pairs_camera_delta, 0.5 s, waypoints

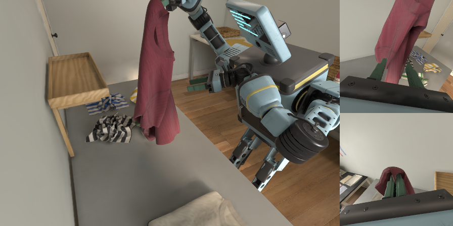R -51 -387 738, -55 66 -51, -82 -31 48, 3. L 89 -115 835, -92 13 36, 23 -55 80, 51. Base. Camera 1611, 0 -83 -56

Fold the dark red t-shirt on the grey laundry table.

R: position x=+1 y=+0 z=-1 rotation rx=-0.1 ry=+0.0 rz=+0.1 grip=-2 | L: position x=-37 y=-8 z=+24 rotation rx=+0.2 ry=-14.1 rz=-7.6 grip=-13 | base forward=+0 left=+0 turn_left=+0.0
